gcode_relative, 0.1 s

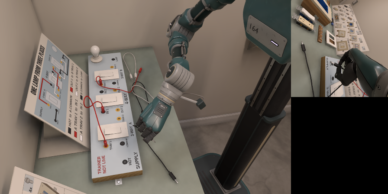R 427 -15 128, 39 -15 -91, 67 72 17, 0, tips 18 35 106, 19 55 108, 7 44 64, -10 42 56, -22 42 51. Base. Camera 609 394 787, -28 -63 -72, -92 39 1

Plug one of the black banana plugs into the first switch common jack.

G91 G1 X18.8 Y-16.2 Z-1.0 A-5.0 B-3.9 C5.4 S0.0
M100 (thumb) 0.5 1.0 -0.9
M100 (index) 0.5 -1.0 -1.0
M100 (middle) 0.0 0.9 -1.0
